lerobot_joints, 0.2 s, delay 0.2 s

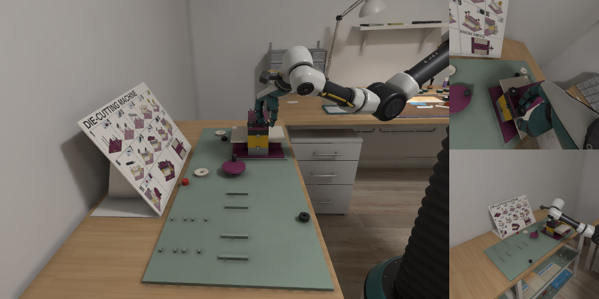R joints 47 15 69 -25 -102 65, 562 -453 143, 0 0 -100, 13 -99 0, 27, tips 11 26 124, 24 67 125, 6 69 125, -10 42 57, -22 42 51. Torso joints 347. Base. Camera 1035 250 455, -37 -82 -44, -90 43 -4
{"j1.pos": 46.6, "j2.pos": 14.8, "j3.pos": 69.1, "j4.pos": -25.1, "j5.pos": -101.5, "j6.pos": 65.0, "grip.pos": 28, "thumb_x.pos": 11.1, "thumb_y.pos": 26.0, "thumb_z.pos": 123.7, "index_x.pos": 23.8, "index_y.pos": 67.4, "index_z.pos": 125.3, "middle_x.pos": 6.2, "middle_y.pos": 68.9, "middle_z.pos": 125.1, "ring_x.pos": -10.1, "ring_y.pos": 42.1, "ring_z.pos": 56.5, "little_x.pos": -21.9, "little_y.pos": 41.8, "little_z.pos": 51.4, "t1.pos": 347.3, "forward.pos": 0.0, "left.pos": 0.0, "turn_left.pos": 0.0}

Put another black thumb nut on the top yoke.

{"j1.pos": 46.9, "j2.pos": 14.9, "j3.pos": 69.1, "j4.pos": -25.1, "j5.pos": -101.9, "j6.pos": 64.8, "grip.pos": 32, "thumb_x.pos": 14.2, "thumb_y.pos": 23.5, "thumb_z.pos": 124.7, "index_x.pos": 23.8, "index_y.pos": 69.4, "index_z.pos": 125.3, "middle_x.pos": 6.2, "middle_y.pos": 69.5, "middle_z.pos": 125.2, "ring_x.pos": -10.1, "ring_y.pos": 40.1, "ring_z.pos": 62.5, "little_x.pos": -21.7, "little_y.pos": 40.0, "little_z.pos": 56.2, "t1.pos": 347.2, "forward.pos": 0.0, "left.pos": 0.0, "turn_left.pos": 0.0}
